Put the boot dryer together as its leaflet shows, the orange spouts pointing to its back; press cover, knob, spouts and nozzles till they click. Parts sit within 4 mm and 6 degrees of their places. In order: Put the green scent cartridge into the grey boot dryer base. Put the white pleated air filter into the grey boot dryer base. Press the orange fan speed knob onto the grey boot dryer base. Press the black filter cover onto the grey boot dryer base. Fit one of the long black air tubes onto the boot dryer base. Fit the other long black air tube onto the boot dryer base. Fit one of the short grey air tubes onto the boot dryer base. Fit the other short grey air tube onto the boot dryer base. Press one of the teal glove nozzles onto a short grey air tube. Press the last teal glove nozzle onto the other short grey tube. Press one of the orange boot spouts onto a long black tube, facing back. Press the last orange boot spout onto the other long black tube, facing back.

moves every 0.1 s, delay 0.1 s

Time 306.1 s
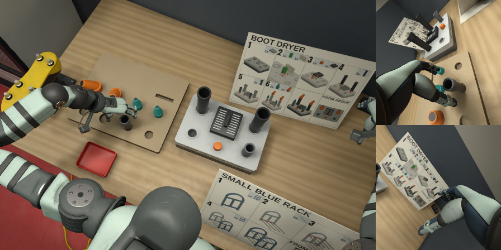C569 R614689321500600500524500597081t513490603i518589604m503590605r489590602e568627238 L447750349500600500402500480076t513505604i520416605m505416605r492466555e373688301

Le502494501
Le501492501
Le501491501
Le503491502
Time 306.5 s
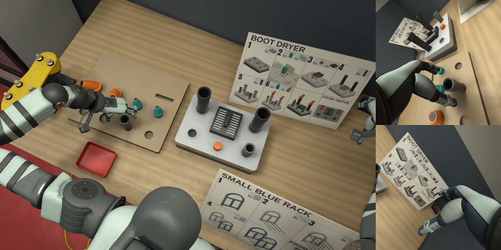C569 R614689321500600500524500597081t513490603i518589604m503590605r489590602e568627238 L447750349500600500402500480076t513505604i520416605m505416605r492466555e374685301

Le503491502
Le502489501
L500499499e504487502
Le503492502
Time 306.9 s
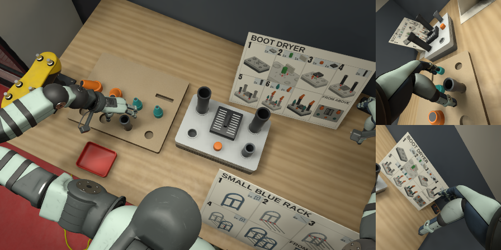C569 R614689321500600500524500597081t513490603i518589604m503590605r489590602e568627238 L447750349500600500402500480076t513505604i520416605m505416605r492466555e374680302

hold
hold
L500500499i500501500
L501505499t500496500i500505500m500504500
L501510499t500493500i500508500m500507500
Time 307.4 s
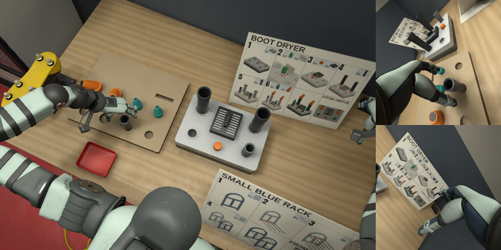C569 R614689321500600500524500597081t513490603i518589604m503590605r489590602e568627238 L447750349501600500402501480076t513505605i520417605m505416605r492466555e375678302

L501514499t500490500i500510500m500510500e501515505
L501515499t500489500i500511500m500511500e501516505
L501514499t500489500i500511500m500512500e500514504
L501511499t500489500i500511500m500512500
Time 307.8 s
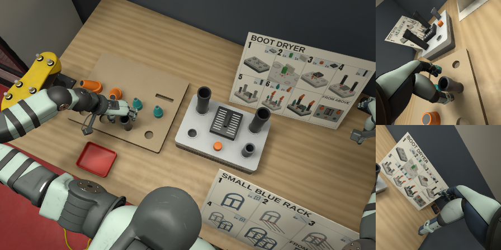C569 R614689321500600500524500597081t513490603i518589604m503590605r489590602e568627238 L448757349500600500402500480053t513494605i520429605m505428605r492466555e375682303

L500506498t500490500i500511500m500512500
L500502498t500490500i500505500m500505500
Lt500497500i500505500m500505500
Lt500501500i501500500m500501500
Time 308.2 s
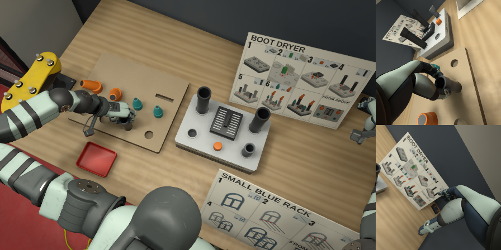C569 R614689321500600500524500597081t513490603i518589604m503590605r489590602e568627238 L448759349501600500402501480032t513483605i520439605m505439605r492466555e375684304

Lt501487496i499508498m500509497r500500499
Lt503471490i498514496m499514494r500500498
Lt504464486i498517495m499517493
Lt503468488r500500498
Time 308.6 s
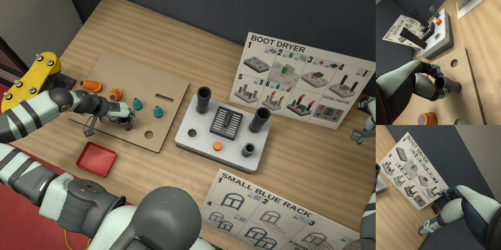C569 R614689321500600500524500597081t513490603i518589604m503590605r489590602e568627238 L448759349500600500402500480028t513481604i519442605m505440605r492466554e375685304

L500498499m500517494r500500498
L500491499t502472490i498515496m500515495r500500498
L501483499t501476492i498512497m500513496r500500498e499501498
L504478498500499500500t501481495i499510498m500511497r500500498e499503498
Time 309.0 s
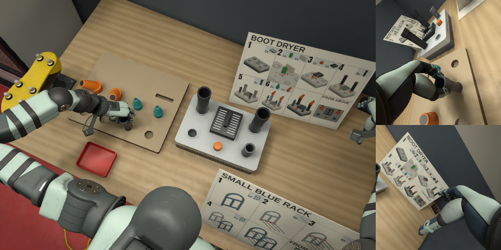C569 R614689321500600500524500597081t513490603i518589604m503590605r489590602e568627238 L448757349500600500402500480027t513481604i520442605m505441605r492466551e375684304

L509475497500497500500t500486497i499507499m500508498r500500498e499505500
L521474495500492500500t500490498i499506499m500507498r500500498e502512507
L534472493500487500500t500492498i499504499m500505498r500499498
L542473492500484500500t500494499i500503499
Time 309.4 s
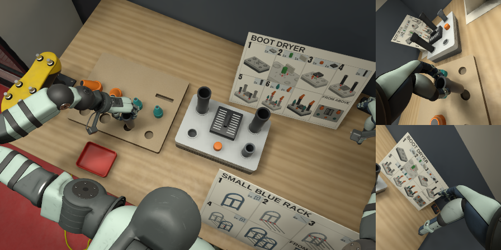C569 R614689321500600500524500597081t513490603i518589604m503590605r489590602e568627238 L454747348500600500404500472029t513483604i520442605m505440606r492466549e375686304

Re502501501 L545475492500482500500t500491498i500504499e527520540
L547477492500482499500t501486498i499506499m500507498r500499499e538511548
Re502501501 L550477492500481500500t501479495i499509498m500510497e550498553
Re500500501 L550480491500481500500t502478494i499510497m500511496r500499499e559485551
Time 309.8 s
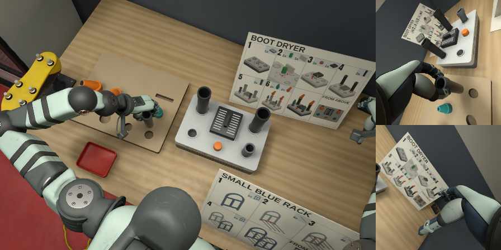C569 R614689321500600500524500597081t513490603i518589604m503590605r489590602e569627238 L473737344501600500414500449029t512483604i520442605m505441605r492465548e385694319

L549484491500481499500i499511497m500512496e563469542
L548488490500481499500t502481495i499510498m499511497e566455532
L546492491500482500500t501482496i498509498e569448520
L541501492500484500500t501483496i498508498m499510497e565456510
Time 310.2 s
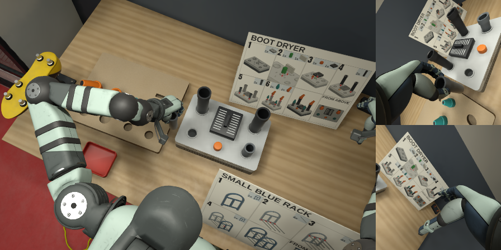C569 R614689321500600500524500597081t513490603i518589604m503590605r489590602e568627238 L494731341500600500431500427028t512482604i521443605m505441605r492464547e411682337

L534510494500487499500t501485497i499507498m500509497e556471503
L521515496500491499500t501487498i499506499m500508498e536483501
L509516498t501489498i500505499m500507498e519493500
L501510498t501489498i499504499m500506498e508498499
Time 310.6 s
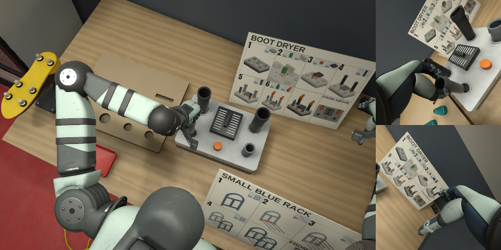C569 R614690321500600500524500597081t513490603i518589604m503590605r489590602e568627238 L506736339500600500444500417029t512483605i520443605m505441606r492464547e434667339

Lt501490498
Lt501492498i499503499m500505498
L499499499500500500500r500500501
Lt501488498i500504499m500506498
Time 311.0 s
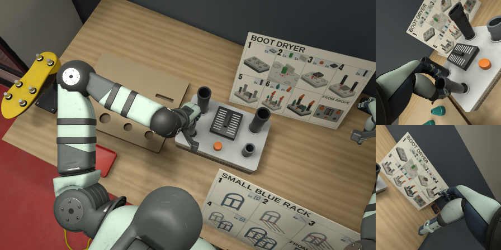C569 R614689321500600500524500597081t513490603i518589604m503590605r489590602e568627238 L506737339500600500444500417029t513484605i520442605m505441605r492464547e436667339

Lt501484497i499507499m500508498
Lt501479495i499509498m500510497
Lr500500499
L499500499t501482496
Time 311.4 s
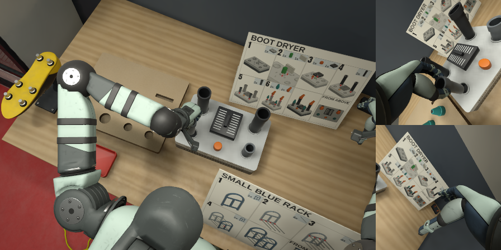C569 R614689321500600500524500597081t513490603i518589604m503590605r489590602e568627238 L506737339500600500444500417028t513483604i520443606m505441606r492464548e436667339

L498500499t501484497i499507498m500509497
Lt501486497m500508497
Lt501487497i499506498
Lt501488498i499505499m499507498
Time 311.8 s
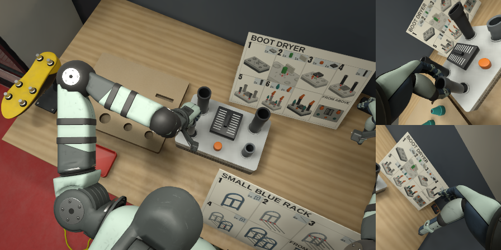C569 R614689321500600500524500597081t513490603i518589604m503590605r489590602e568627238 L506738339500600500444500417028t512483605i520443605m506441605r492464547e436667339

Lt501488498m499506498
L500501499t501486497m499507498
L502503499m500507498
L503505498e507497499
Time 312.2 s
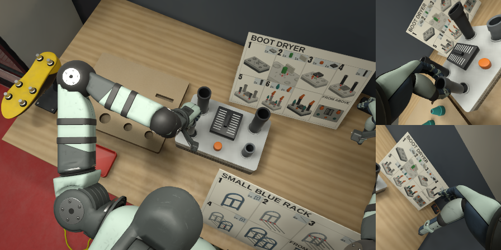C569 R614689321500600500524500597081t513490603i518589604m503590605r489590602e568627238 L506738339500600500444500417029t513483605i520443605m505441605r492464547e436667339

L504506498t501487498e509494498
L503505499501500500500e508495498
L501505499e505498499
L499505499e503498499
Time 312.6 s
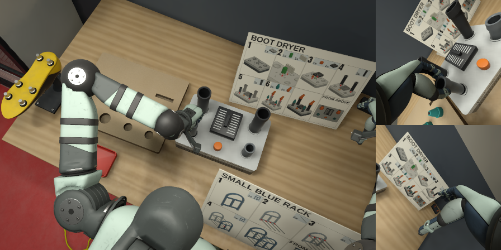C569 R614690321500600500524500597081t513490603i518589604m503590605r489590602e568627238 L507741339500600501444500417029t513483605i520442606m505441606r492464547e439665339

L499506499t501489498m500506498e503498499
L499509499i500505499e505499499
L500513499t500490498i500504499e505499500
L499516499e508502500
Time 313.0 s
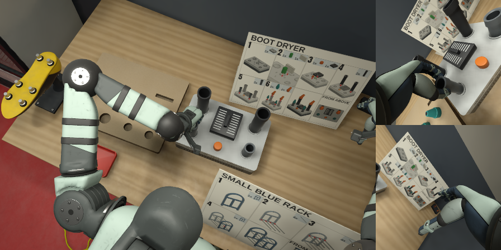C569 R614689321500600500524500597081t513490603i518589604m503590605r489590602e568627238 L507744339500600501444501417029t513483605i520443606m505441606r492464547e441664338

L499517500
L499513499
L499506499t501488498
Li499505499
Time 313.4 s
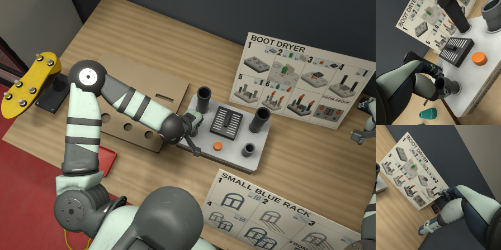C569 R614689321500600500524500597081t513490603i518589604m503590605r489590602e568627238 L508750339500600501445501417029t512483605i520443605m505441605r492464547e443666339

Lt501486497i499506498m500508497
Lt501485497
Lt501492499i500503499m500504499
L499500499t500501500i500500501m500500501
Li500499500m500499500
L499499499t500501500i500499500m500499500
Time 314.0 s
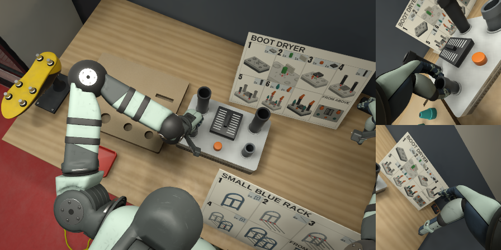C569 R614689321500600500524500597081t513490603i518589604m503590605r489590602e568627238 L508750339500600501445501417030t512484605i520442605m505441606r492464547e443666339

Lt500501500i500499500
Lt500501500i500498500m500499500
Lt500505500i500495500m500494500
Lt500507500i500490500m500491500r500501504
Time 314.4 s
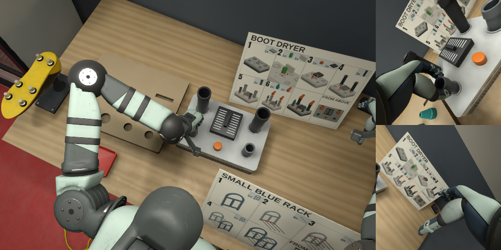C569 R614689321500600500524500597081t513490603i518589604m503590605r489590602e568627238 L507750339500600501444500417034t512486605i520440605m505439606r492464547e443666339

L499494499t500509500i500488500m500489500r500502505
L499487499t500510500i500488500m500489500r500502507
L496482498500498500500t500511500i500488500m500489500
L490483496501494499500t500512500i500488500m500489500r500500503
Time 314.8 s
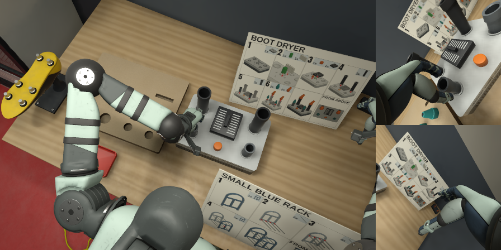C569 R614689321500600500524500597081t513490603i518589604m503590605r489590602e568627238 L507747339500600501445501417057t512496605i520427606m505426606r492466553e442664338

L484485497503490498500t500510499i499491500m500490499r500500502e504477489
L478486498504486498500i499493499e509467482
L473486502505483498500i500497500r500500501e511464478
L472487506505482498500e510467476
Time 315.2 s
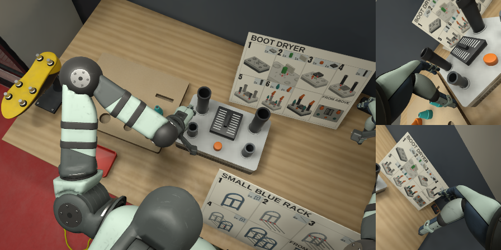C569 R614690321500600500524500597081t513490603i518589604m503590605r489590602e568627238 L500740339502600505459506409079t512507604i520415605m506415605r492467555e444653333

L470488514505481498500e505472478
L468491522504481499500e498479482
L468495531503485499500e486490492
L469502539501490500500
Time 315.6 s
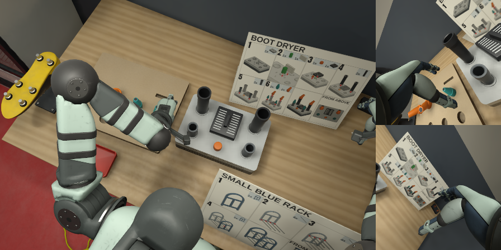C569 R614689321500600500524500597081t513490603i518589604m503590605r489590602e568627238 L487736346502599513485513402080t512508604i520414605m506415605r492466556e445641324

L473512540498497500500
L479522532495505501500
L486528520494511501500
L491531508494514501500
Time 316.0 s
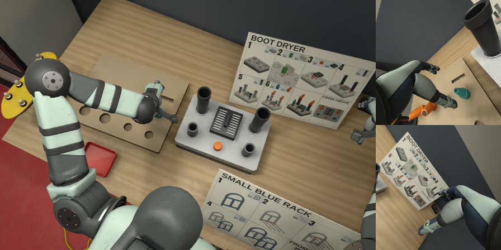C569 R614690321500600500524500597081t513490603i518589604m503590605r489590602e568627238 L478743361501600508486508401080t512508604i520414606m506415605r492466556e429647328

L495529500495514501500
L497522496496510501500
L499514495498506501500
hold
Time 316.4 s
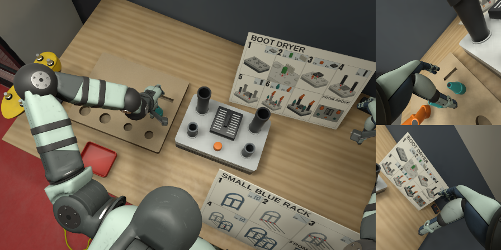C569 R614689321500600500524500597081t513490603i518589604m503590605r489590602e568627238 L475754362500600501470501405080t512508604i520414606m506415605r492466556e418658332

hold
hold
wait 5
L501499499
hold
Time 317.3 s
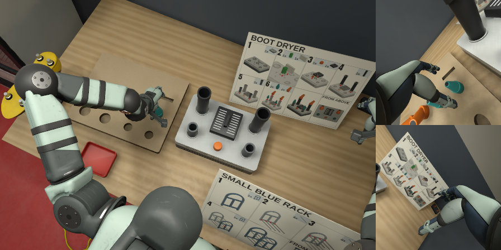C569 R614689321500600500524500597081t513490603i518589604m503590605r489590602e568627238 L476755361500600500468500405080t512508604i520414606m506415605r492466556e417659332

L500500499
hold
Lt501496501m500503501
L499505500t501492501i500503500m500506501
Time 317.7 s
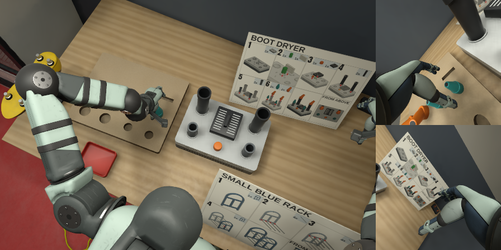C569 R614689321500600500524500597081t513490603i518589604m503590605r489590602e568627238 L476755361500600501468500405080t512507604i520414606m506415605r492466556e418659332

L499511500t500489501i500507500m500509501
L499516500t500488500i500509500m500511500
L500518501t500490499i500510499m500511499
L500519501t500491499i500510499m500511499
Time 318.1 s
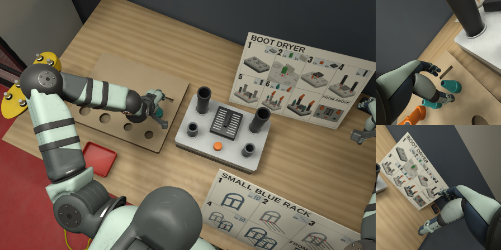C569 R614689321500600500524500597081t513490603i518589604m503590605r489590602e568627238 L476760362500600500468500405059t513495605i520423606m505425606r492466556e419662334

L499518500t500491500i500510500m500511500e502516507
L499516499t500490500i500510500m500511500
L499513499t500489500i500511500m500511500
L500507499t500490500i500512500m500505500
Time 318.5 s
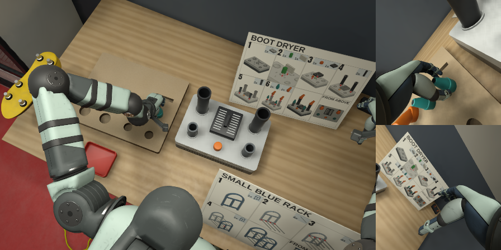C569 R614689321500600500524500597081t513490603i518589604m503590605r489590602e568627238 L476768362500600500468500405035t513484604i520435605m505439605r492466556e420667336

L500502499t500492500i500505500m500505500
Lt500503500i500505500m500499500
Lt501494498i499503499m500504498
Lt502478493i498511497m499512496r500500498
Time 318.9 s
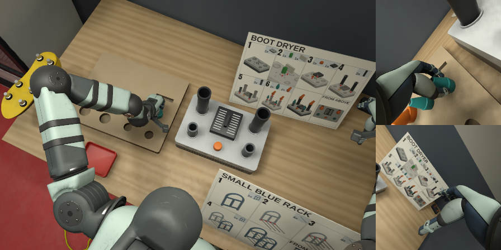C569 R614689321500600500524500597081t513490603i518589604m503590605r489590602e568627238 L476769362500600501468501405027t513481605i520443605m505441606r492466556e420669337

Lt504464484i498517494m499518492
Lt505461481i498518493m499520491r500500497
Li498518493m499522490
L499499499t504466484i497516494m499521491r500500498
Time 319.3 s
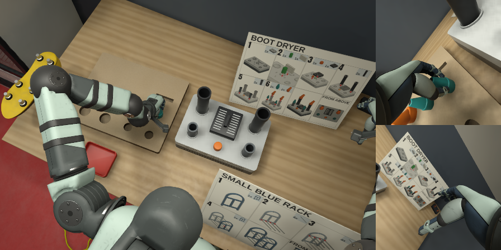C569 R614689321500600500524500597081t513490603i518589604m503590605r489590602e568627238 L476769362500600501468501405022t513478604i521446605m505441605r492466553e420669337

L499492499t504466484m501522490r500500498
L499483499t502471487i497514495r500500498
L501470498500501500500t501478492i497510497m503519492r500500498
L503461496500502500500t501485495i497506498m499513495r500500498
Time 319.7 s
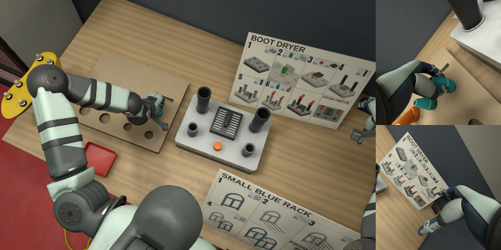C569 R614690321500600500524500597081t513490603i518589604m503590605r489590602e568627238 L476764362500600500468500405019t512476603i521447604m507441606r492466551e419666336

L509454494500505500500t502487496i497504499m498511496r500500498
L516451490500509500500t502488497i499503499m500510496r500499498
L522452487500513500500t501488497m500512495
L527454485500516500500t501487497i499504499r500499499e499480486
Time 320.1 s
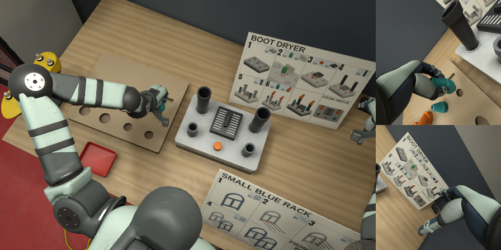C569 R614689321500600500524500597081t513490603i518589604m503590605r489590602e568627238 L481745359501600501459501409021t513478604i520447605m505441606r492466548e417655329

L530459483500518500500t501485496r500499499
L531464482500519500500t501482495i499505499m501512496
L532469481500519500500m501513495r500499499
L533472481500519500500t501482494
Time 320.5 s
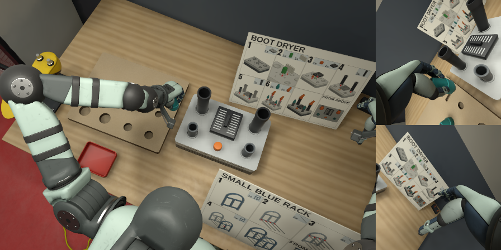C569 R614689321500600500524500597081t513490603i518589604m503590605r489590602e568627238 L494728352501600501436501423021t513478604i520447605m505442605r492465547e417647324

L532476482500519500500m500513495
L532479482500519500500t501483495
L532481481500519500500
L532483481500519500500t501484495m499512495
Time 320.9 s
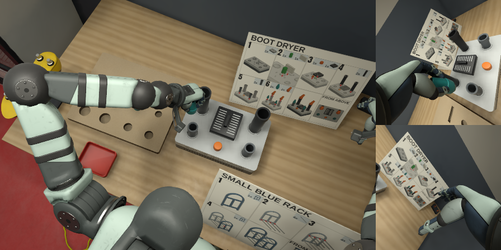C569 R614689321500600500524500597081t513490603i518589604m503590605r489590602e568627238 L508718344500600500417500444021t513478604i520447605m505442605r492464547e422642322

L532486482500519500500e519499504
L532488482500519500500t501485496i498504499m500512496e521501505
L532491482500519500500
L531493482500519499500t500485496
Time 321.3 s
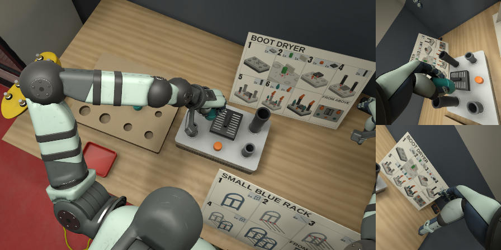C569 R614690321500600500524500597081t513490603i518589604m503590605r489590602e568627238 L522713337500600500405500469021t513478604i520447605m505442605r492464547e431640322

L531495482500518499500
L532498482500518500500
L532502482500519500500
L531506482500519500500
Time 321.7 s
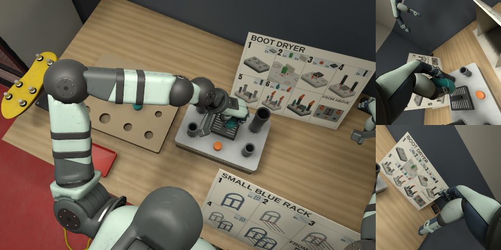C569 R614689321500600500524500597081t513490603i518589604m503590605r489590602e568627238 L536712329500600500400500496021t512478604i520447605m505442605r492464547e442641323

L531513482500519499500
L530521482500518499500
L525531486500515500500
L519537490500511500500
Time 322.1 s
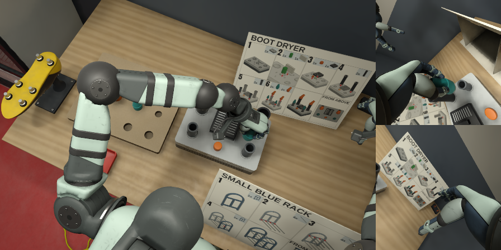C569 R614689321500600500524500597081t513490603i518589604m503590605r489590602e568627238 L549719322500600500403500524021t512478604i520447605m505442605r492464547e456645325

L510533494500506499500e519522509
L503524497t501486496i499503499m500511496e510517508
L499511499501501500500e504509504
L498503499e502504501
